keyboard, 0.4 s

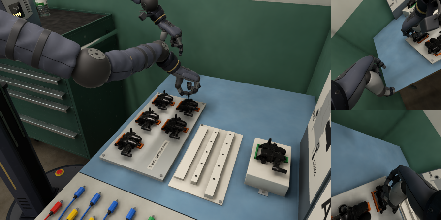R 84 515 806, 8 99 -14, 97 -5 24, 0, tips 18 37 106, 19 54 109, 7 45 63, -10 42 56, -22 42 51. L 21 430 1038, 1 100 0, -91 1 41, 45, tips 15 -6 124, 15 -87 125, 6 -44 74, -10 -40 66, -22 -39 60. Base. Camera 552, -1 59 81, 100 2 0

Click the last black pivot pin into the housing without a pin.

R> a1 f3 L> x1
